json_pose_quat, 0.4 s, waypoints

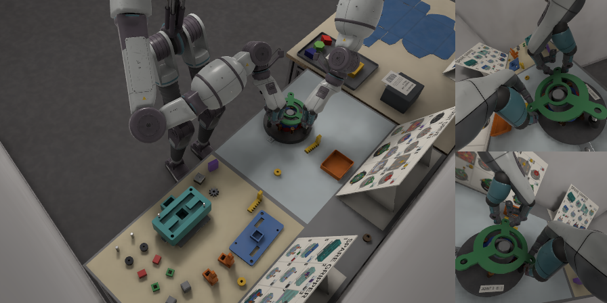R 506 4 935, 3 -1 -100, 96 -28 3, 9, tips 22 36 153, 24 77 154, 9 54 91. L 604 99 936, 1 -3 -100, -24 97 -3, 11, tips 22 -37 153, 23 -83 155, 8 -54 93. Base. Camera 1150 -829 2249, -40 38 -83, 66 75 3
{"right": {"position": [0.506, 0.004, 0.935], "rotation": [0.013, 0.799, 0.601, 0.007], "gripper": 0.009, "thumb": [0.022, 0.036, 0.153], "index": [0.024, 0.077, 0.154], "middle": [0.009, 0.054, 0.091]}, "left": {"position": [0.604, 0.099, 0.936], "rotation": [0.001, -0.123, 0.992, -0.015], "gripper": 0.011, "thumb": [0.022, -0.037, 0.153], "index": [0.023, -0.083, 0.155], "middle": [0.008, -0.054, 0.093]}, "base": [0.000, 0.000, 0.000]}

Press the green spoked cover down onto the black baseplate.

{"right": {"position": [0.506, 0.003, 0.936], "gripper": 0.000, "thumb": [0.023, 0.051, 0.149], "index": [0.026, 0.064, 0.150], "middle": [0.009, 0.054, 0.085]}, "left": {"rotation": [0.000, -0.124, 0.992, -0.015], "gripper": 0.000, "thumb": [0.023, -0.056, 0.148], "index": [0.026, -0.061, 0.149], "middle": [0.008, -0.054, 0.089]}}
